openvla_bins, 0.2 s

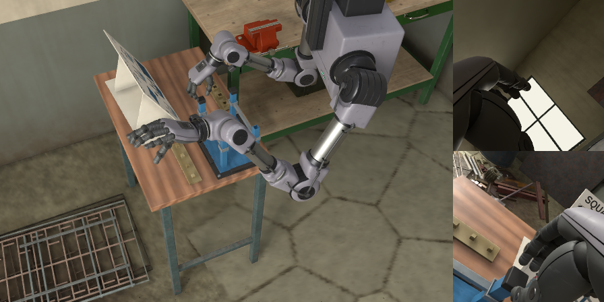R -94 -211 1960, -1 64 76, -90 32 -28, 27, tips 15 25 124, 22 66 126, 5 68 125, -11 40 66, -27 37 60. L -211 -5 1363, -76 65 0, 42 49 76, 96, tips 15 12 123, 26 -105 124, 5 -106 125, -16 -106 122, -40 -102 103. Base. Camera 1569, 1 -65 -76

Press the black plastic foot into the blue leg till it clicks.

131 127 128 128 128 128 50 128 130 128 128 125 128 128 125 128 128 128 128 128 128 128 128 128 128 128 128 128 255 128 128 128 128 128 128 128 128 128 128 128 128 128 128 128 128 128 128
